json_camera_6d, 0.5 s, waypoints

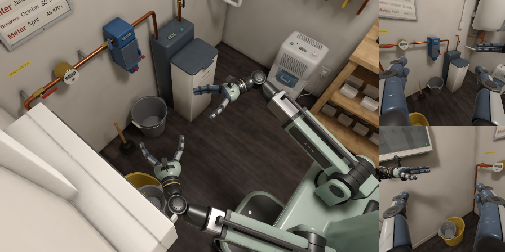R 61 -94 1029, -90 40 -13, -41 -73 55, 126, tips 0 -75 146, 12 74 147, -12 74 147. L -99 64 938, -23 -78 58, 97 -21 10, 126, tips 0 75 145, 12 -74 147, -12 -74 147. Camera 1951, 1 -48 -88
{"right": {"position": [0.061, -0.094, 1.029], "rotation": [-0.128, -0.554, -0.823, -0.406, -0.727, 0.553], "gripper": 0.126, "thumb": [0.000, -0.075, 0.146], "index": [0.012, 0.074, 0.147], "middle": [-0.012, 0.074, 0.147]}, "left": {"position": [-0.099, 0.064, 0.938], "rotation": [-0.047, -0.582, -0.812, 0.972, -0.214, 0.097], "gripper": 0.126, "thumb": [0.000, 0.075, 0.145], "index": [0.012, -0.074, 0.147], "middle": [-0.012, -0.074, 0.147]}}

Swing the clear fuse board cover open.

{"right": {"position": [0.056, -0.073, 0.998], "rotation": [-0.122, -0.549, -0.827, -0.431, -0.721, 0.542], "gripper": 0.102, "thumb": [0.000, -0.060, 0.145], "index": [0.012, 0.057, 0.146], "middle": [-0.012, 0.057, 0.146]}, "left": {"position": [-0.099, 0.064, 0.938], "rotation": [-0.047, -0.582, -0.812, 0.972, -0.214, 0.097], "gripper": 0.126, "thumb": [0.000, 0.075, 0.145], "index": [0.012, -0.074, 0.147], "middle": [-0.012, -0.074, 0.147]}}
